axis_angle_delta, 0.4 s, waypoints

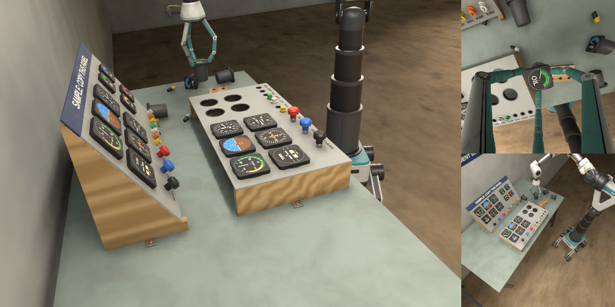R 311 -622 991, 0 0 -100, -88 47 0, 61, tips 0 -37 199, 31 19 199, -31 19 200. Base. Camera 1599 -413 1392, -85 -8 -53, -5 100 -8

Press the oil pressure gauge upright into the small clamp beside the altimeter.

position: 4.7 3.9 1.5; rotation: 0.01 0.01 1.00 26.3; gripper: 4.6; thumb: 0.0 2.6 -0.6; index: -3.1 -2.0 -1.0; middle: 3.0 -2.2 -1.1
base: 0.0 0.0 0.0
